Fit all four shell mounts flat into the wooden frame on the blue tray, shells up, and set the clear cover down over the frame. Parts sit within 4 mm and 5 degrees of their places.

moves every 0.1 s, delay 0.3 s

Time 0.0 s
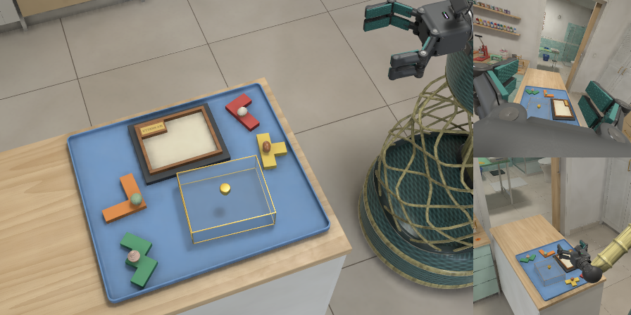C557 R555692430402506479479507598112e586625541

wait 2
R499500501 B500500501
B500500503
R499500502 B500500504
R499500502500501500500 B500500505
R498500503 B500500507
R497500504500501500500 B500500508
R497500505500501500500 B500500509
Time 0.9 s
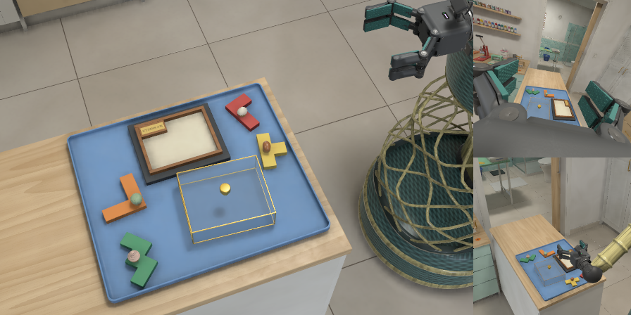C557 R556692430403506478479507597112e585625541

R496499507500502500500 B500500510
R495499508500502500500 B500500511
R495500509500502500500 B500500512
R494501510500503500500 B500500514
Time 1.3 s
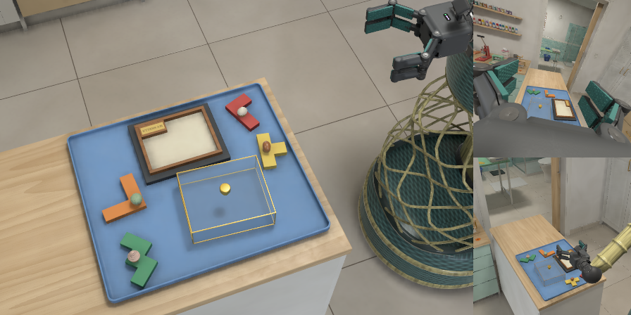C557 R556692429403506477478507597112e584625540

R493500510500503500500 B500500515
R493500510500503500500 B500500516
R492500513500503500500 B500500516
R491500514500503500500 B500500517
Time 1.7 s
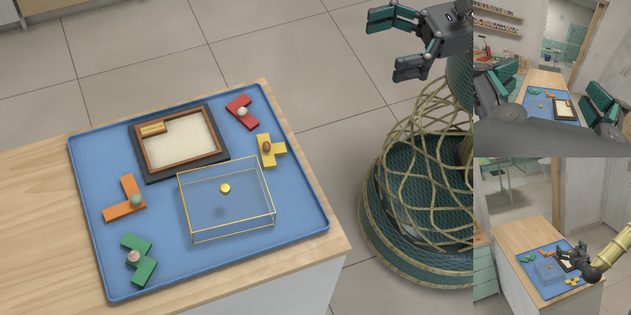C557 R557692428403506477477507597112e582625538

R490499514500503500500 B500500518
R490500514500504500500 B500500520
R490500515500504500500 B500500520
R490500516500504500500 B500500521
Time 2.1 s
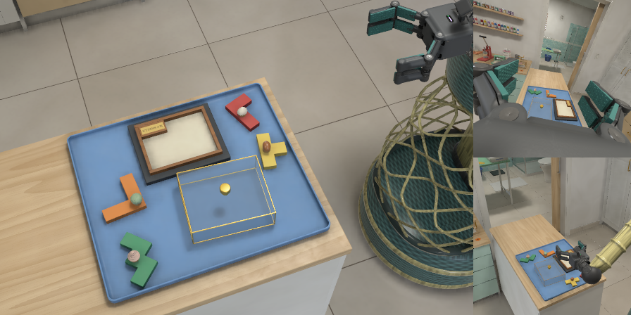C557 R557692427403506476477507597112e579625537

R489499518500504500500 B500500521
R488499518500505500500 B500500522
R488500518500505500500 B500500523
R488501518500505500500 B500500523
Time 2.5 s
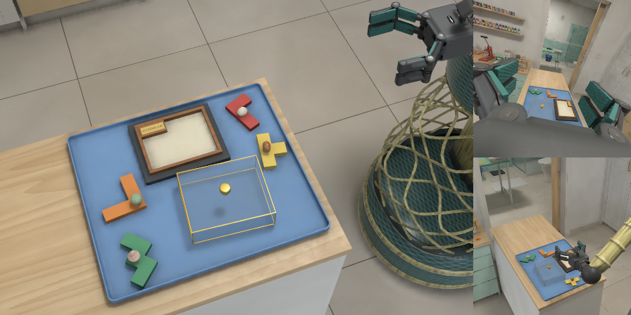C557 R557692427403506475476507597112e576625536

R487500520500505500500 B500500523
R487499521500505500500 B500500524
R487499520500505500500 B500500525
R487500520500505500500 B500500525
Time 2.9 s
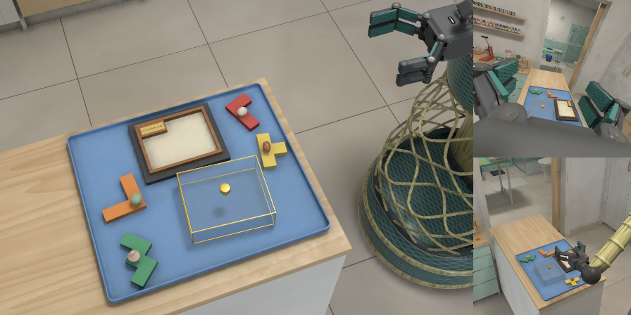C557 R558692426403506476476507597112e572625534

R487500520500505500500e500498514 B500500524
R486500521500506500500e500498514 B500500524
R486500522500506500500 B500500525
R486500521500505500500 B500500525
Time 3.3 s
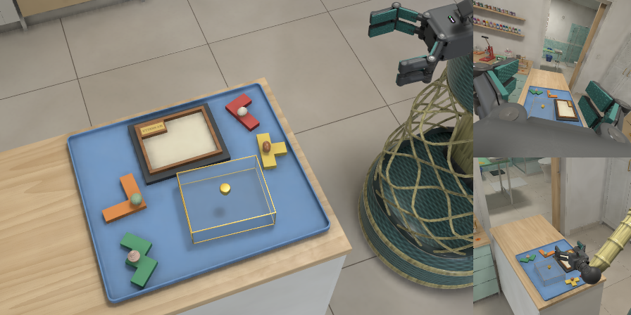C557 R558692426403506475476507597112e569625533

R486500521500505500500 B500500525
R486500522500506500500 B500500524
R487499521500506500500 B500500524
R487499520501505500500 B500500524
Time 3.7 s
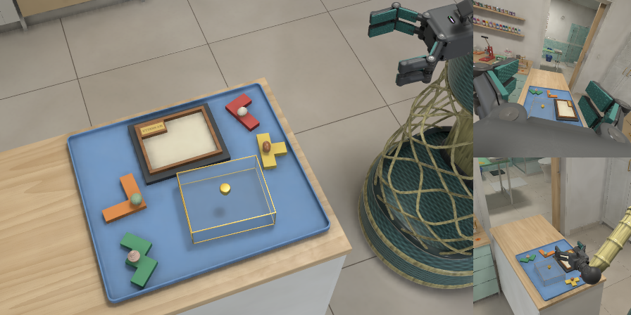C557 R557692427403506475476507597112e566625531

R487500521501505500500 B500500524
R486500521500505500500 B500500523
R487500520500505500500 B500500523
R487500520500505500500 B500500522
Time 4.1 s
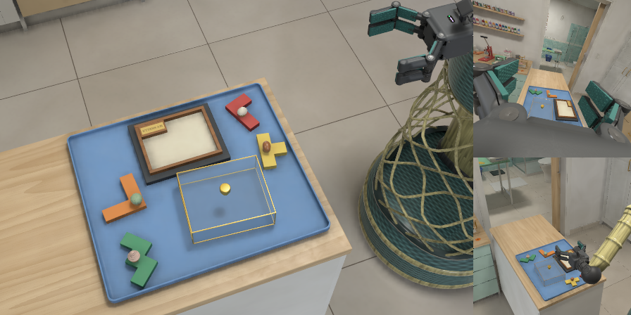C557 R557692427403507476476506597112e562626530

R488500519500505500500 B500500521
R488500519500505500500 B500500521
R488500519500505500500 B500500520
R489500518500505500500 B500500519
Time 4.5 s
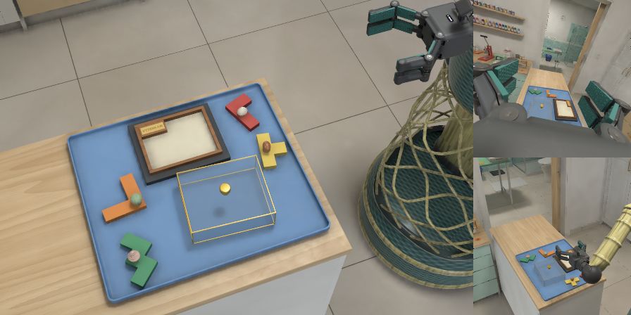C557 R557692427403506476476506597112e558627529

R489499517500505500500 B500500519
R490499516500504501500 B500500518
R490500516500504501500 B500500517
R490500516500504500500 B500500516
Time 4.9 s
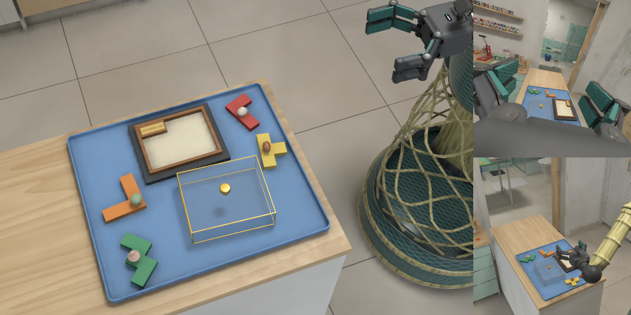C557 R556692428403507477477506597112e555628528

R491500515500504500500 B500500515
R492500514500504500500 B500500513
R492500512500503500500 B500500512
R492499512500503500500 B500500511
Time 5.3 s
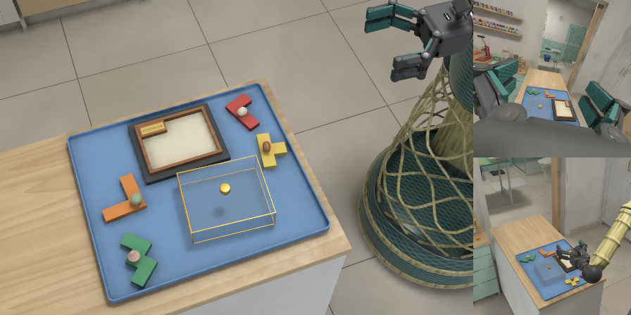C557 R556692429403506478478506597112e552629527

R493499511500503500500 B500500511
R495500509500503500500 B500500509
R495501508 B500500508
R495500508500502500500 B500500507
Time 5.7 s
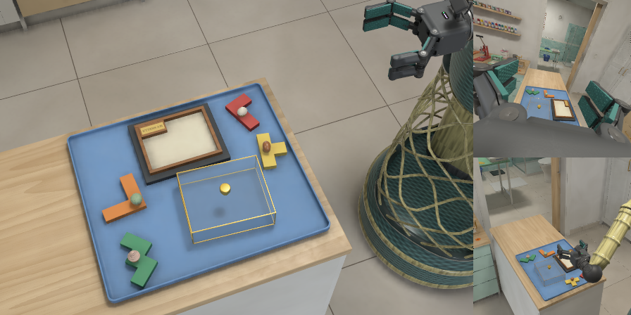C557 R555692430403506479479507598112e550630528

R496500508 B500500505
R497500506500502500500 B500500504
R498499504
R498499503 B500500502
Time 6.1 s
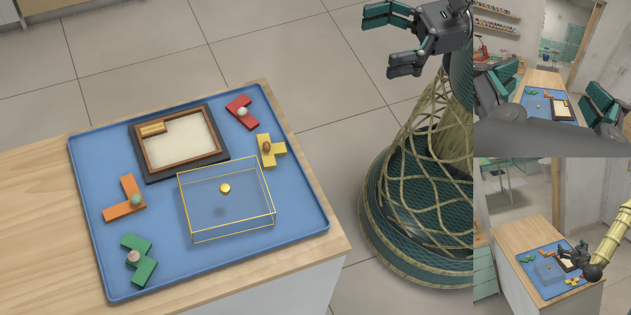C557 R555692431402506479480507598112e548630528

R498500503500501500500
R499500503
hold
R500499501
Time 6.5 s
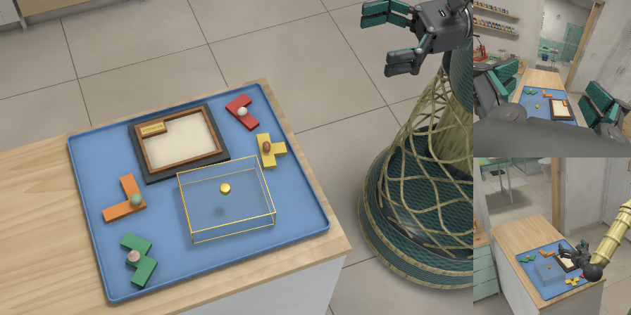C557 R554692432402506480480507598112e548631528

hold
hold
hold
hold
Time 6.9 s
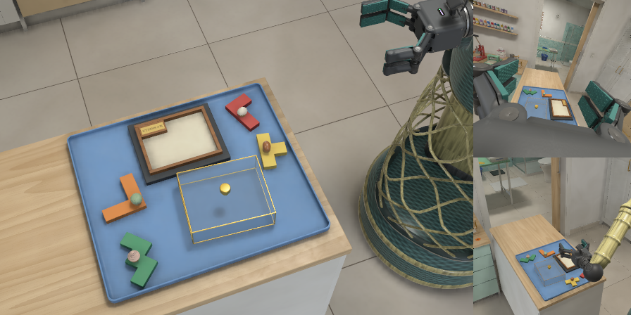C557 R554692433402506481481507598112e548631529

R500500500
R498502500501500499500
R495505501502500497500
R491507502502501496500
R489510502503501495500
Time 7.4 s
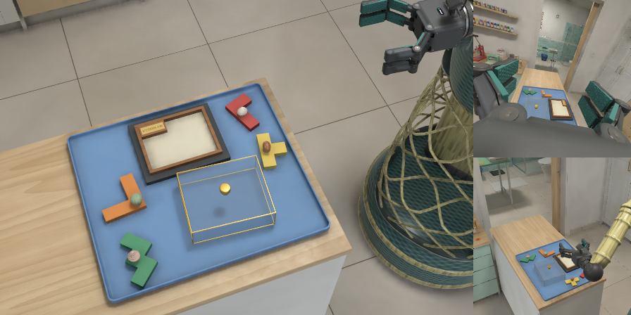C557 R553692433402507481481506598112e547631529

R487513502504501493500
R485515503505501491500
R482518505505500490500e478520514
R481522505505500489500e476523515
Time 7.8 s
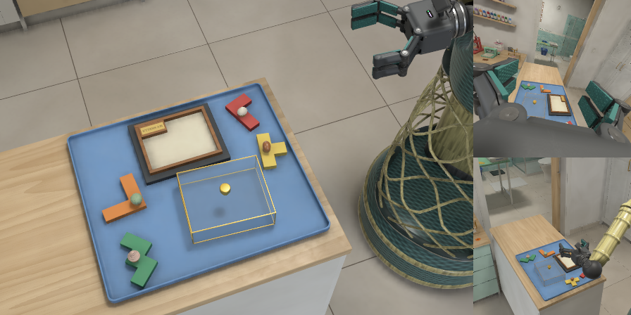C557 R548697434403516483483503598112e543635532

R480525506506500488500e476525516
R480526506506500487500e477527519
R480528507506499486500e476529520
R481531508506499485500e476531521
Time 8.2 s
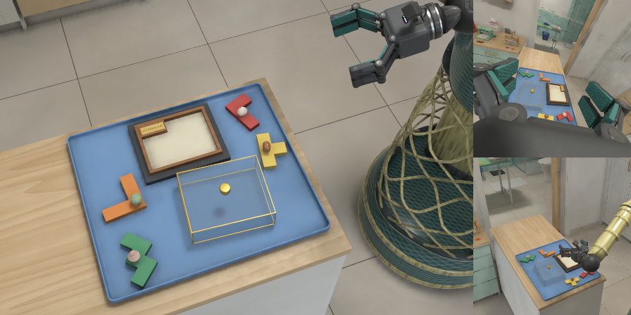C557 R540706436407533485483498599112e533644539

R482533508506499485500
R483534508505498484500
R484534508504497484500
R486534509504497484500
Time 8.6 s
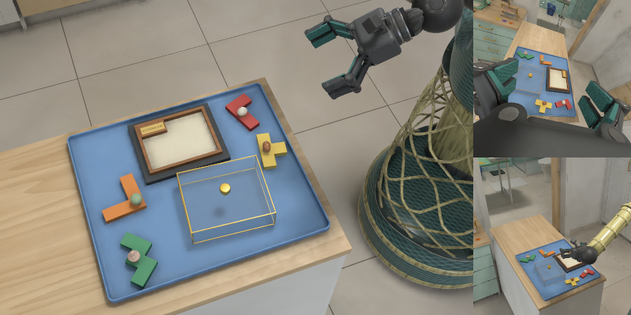C557 R531720440416554488481493598112e523657548

R488534509503497484500
R490534509502497484500e485540523
R491533509501497485500e486541523
R492532508501497486500
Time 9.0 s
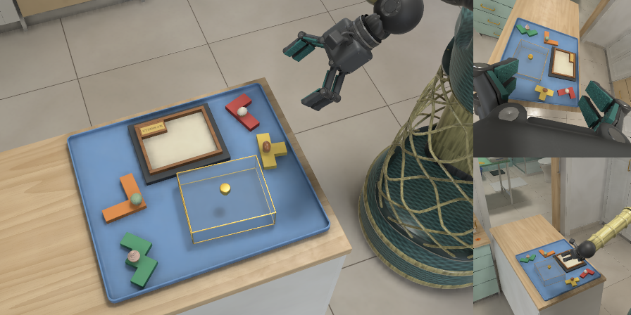C557 R524735444433573489475492597112e515672559

R494530507500497486500
R496527507500497487500
R497525507499497488500
R498523506499498490500
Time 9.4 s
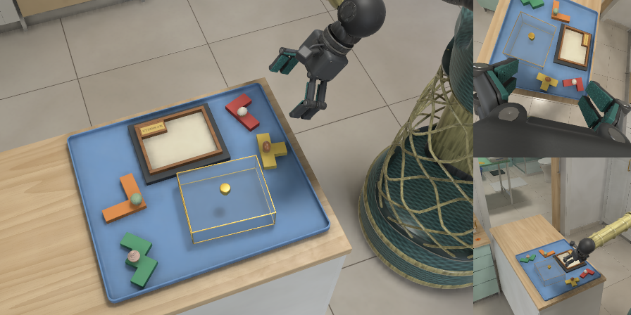C557 R521750447451586487470497595112e510689568

R499520505499498491500
R500516505499498492500
R500514504498498494500
R500511503499499495500
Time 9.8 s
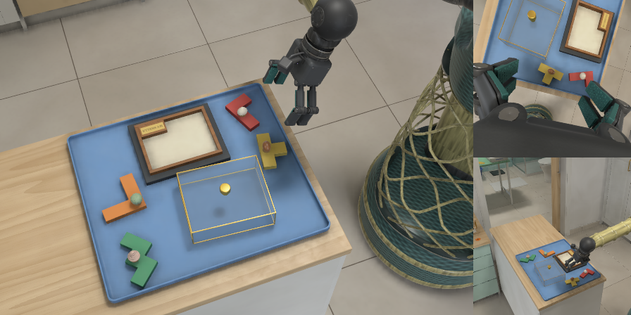C557 R520760450466593484466504594112e509700576

R500508502499499496500
R500504501
R501501501500500499500
R501500500
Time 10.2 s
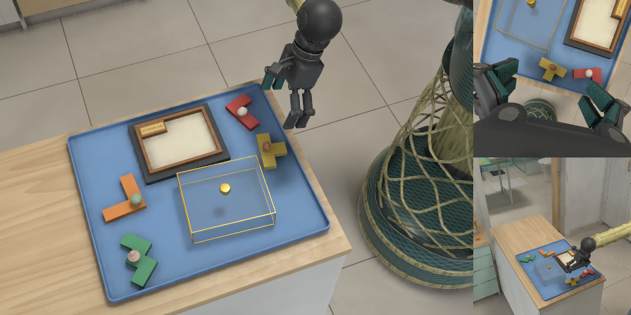C557 R519766452474595481465509593112e509707580

hold
hold
hold
hold
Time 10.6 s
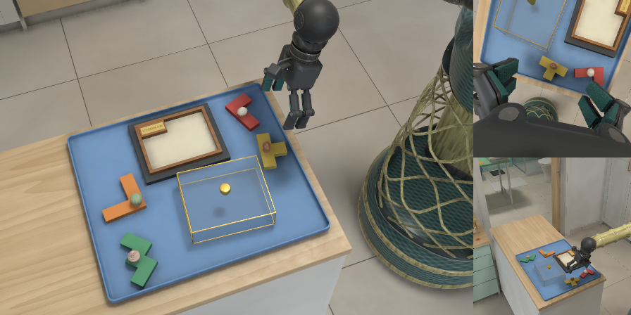C557 R519766452475595482465509593112e509708580

hold
R501499499
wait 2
R499500499501500499460
R493501495505500493460
R487506491510501487460
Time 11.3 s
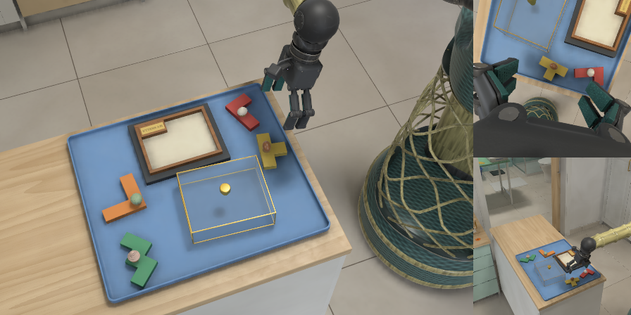C557 R519766452475595482465509593112e509708580

R484522489512501484460
R484537490511501485474
R490536494507500491500
R496527498502500496500
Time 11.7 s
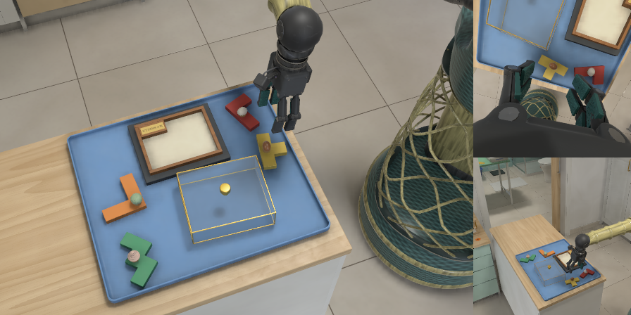C557 R514771449491599494467503594057e507702572

R500517500
R501510500
R501504500500500501500
R501501500
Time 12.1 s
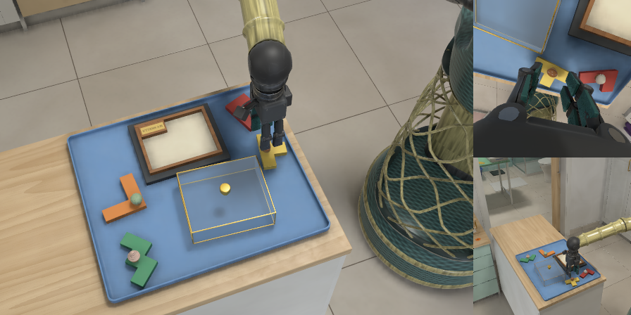C557 R511784448500600500467500594046e505702565

hold
hold
hold
R501509500e498506499
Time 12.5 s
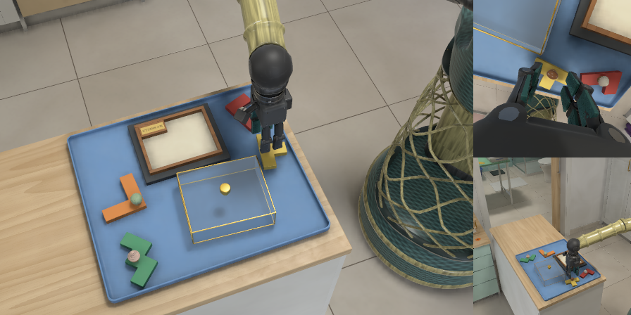C557 R512785447500600500467500594046e505702565

R501519501
R500522501500500499500
R501518500
R501512500
R501506500
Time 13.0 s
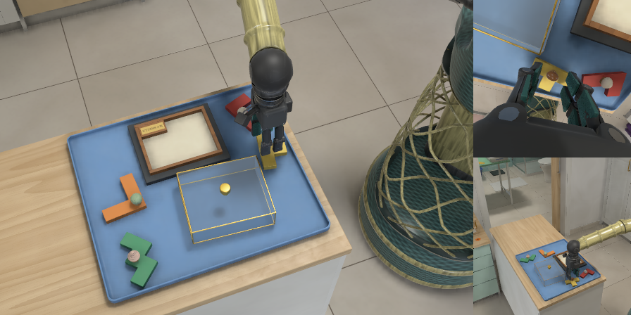C557 R512790448500600500467500594046e504704564

hold
hold
R500499500500500500460
R501499500500500500460
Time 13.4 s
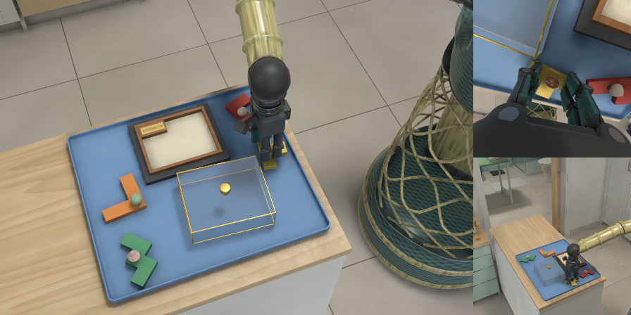C557 R512795448501600500467500594046e504705564

R501500499500500501460
R500500499500500501468
hold
hold
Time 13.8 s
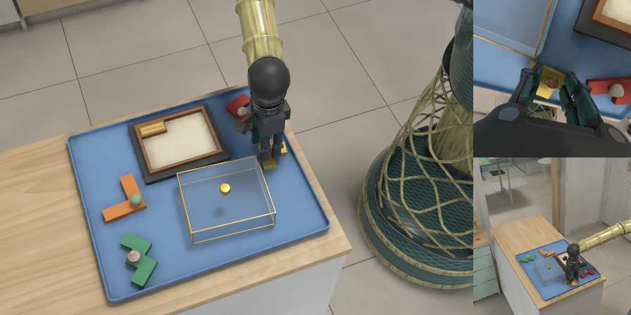C557 R512795448500600500467500594021e504705564

hold
R501500500
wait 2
R501487500
R500473500501499500500
R496461500500494500500
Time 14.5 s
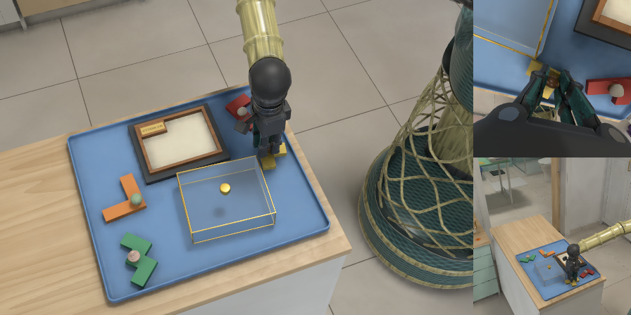C557 R512795448500600500467500595021e504705564

R490458499500487500500
R480467499500476500500
R473480498501467500500
R469491497500463500500
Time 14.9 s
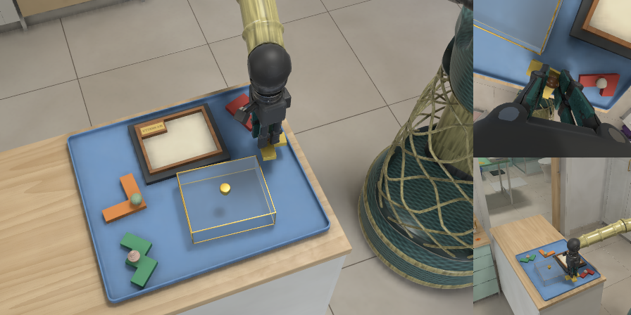C557 R510780448500600499458500591021e505702567

R469495497500463501500
R470497498499463501500
R470498498499463501500e498506497
R469500498500462501500e497506496
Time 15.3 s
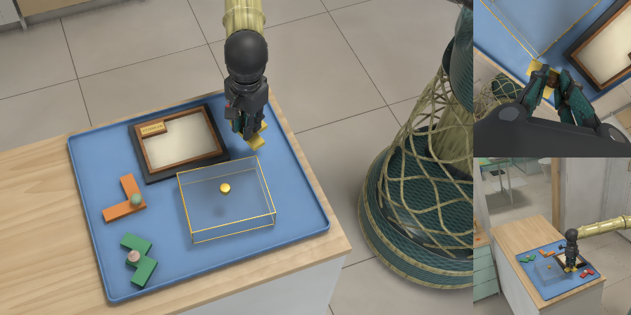C557 R495774447501600500414500551020e505702566

R469502498500462501500
R470504497499463501500
R471508497499463501500
R473514498500466501500
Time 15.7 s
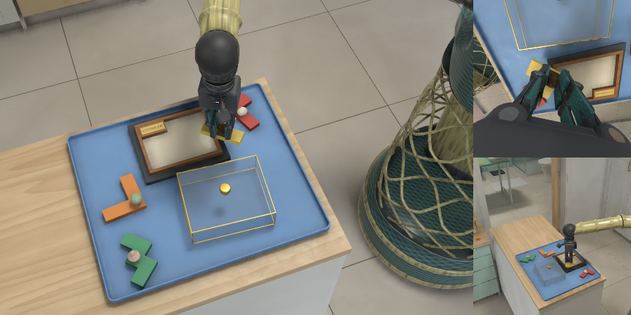C557 R483775447501600500400501503020e504704564

R477519498500472501500
R486519499499482501500
R495515499499492501500
R499508500
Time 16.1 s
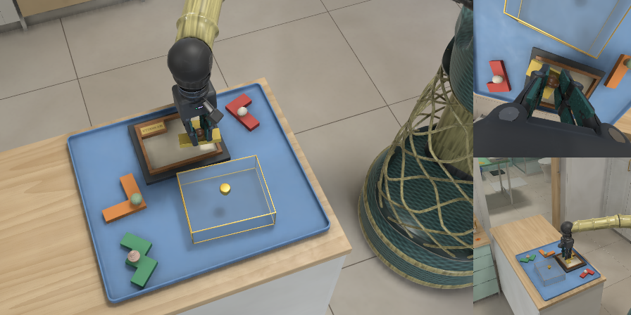C557 R470782446501600501412501452020e503705561

hold
hold
hold
hold
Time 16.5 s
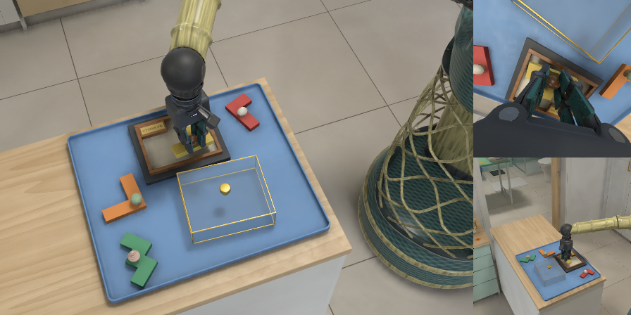C557 R469785446500600500414500448020e502707560

R503502500500506500500
R505505501500511500500
R504506501500508500500
R502505500500503500500
R501503499
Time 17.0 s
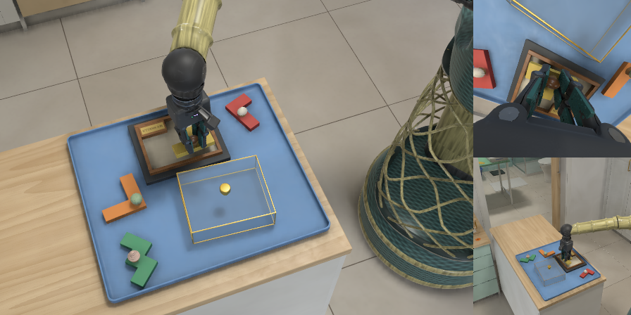C557 R470786446500600500410500456020e502707561

R501502499
R501503500
R501504500
R502505499
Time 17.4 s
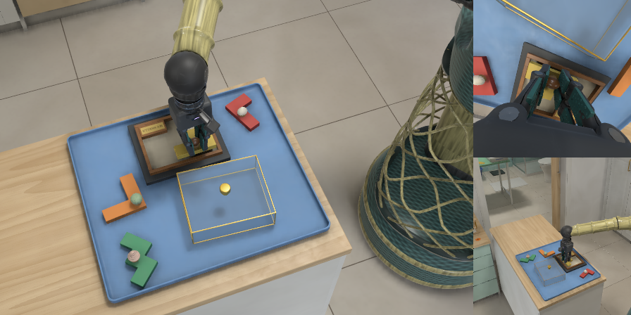C557 R470788446500600500409500458020e502707560

R504506498
R503505498
R502503498
hold
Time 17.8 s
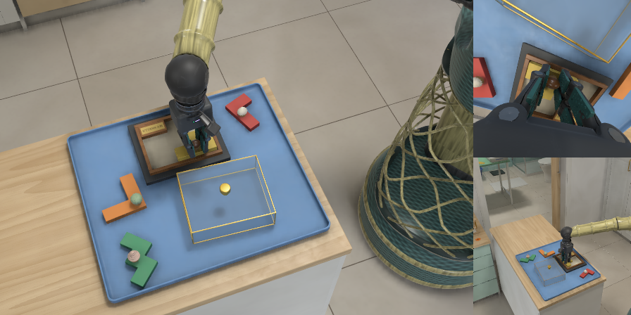C557 R471791446500600500409500459020e502708560

hold
hold
R501500499500500499513
hold
hold
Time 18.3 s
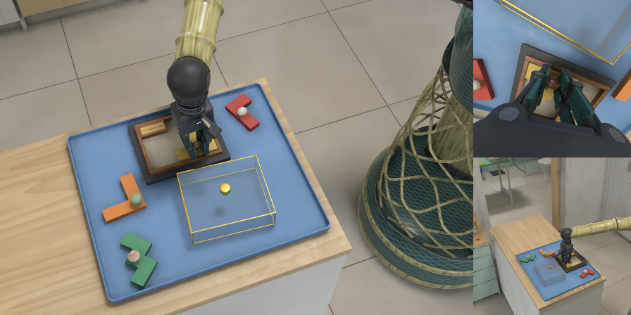C557 R471792446500600500409500459020e502708560

hold
R501492500
R501480499
R507473506498506504500
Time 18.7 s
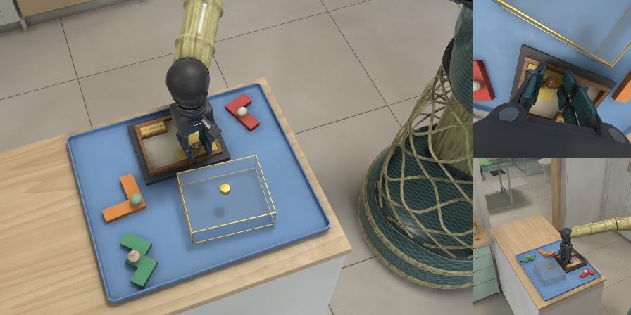C557 R471792446501600500409501459033e502708559

R518475517494517509500
R526482527491527512513
R529490531489532512500
R530497531491534507500
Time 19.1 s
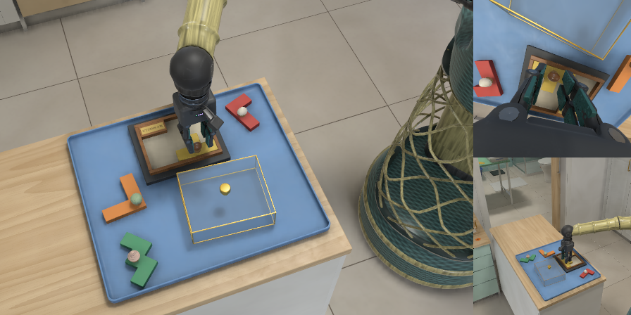C557 R475783449494600496405493470033e504708568

R530500531494535498500
R528502530498535490500
R525504528503533484500
R519506522505527484500
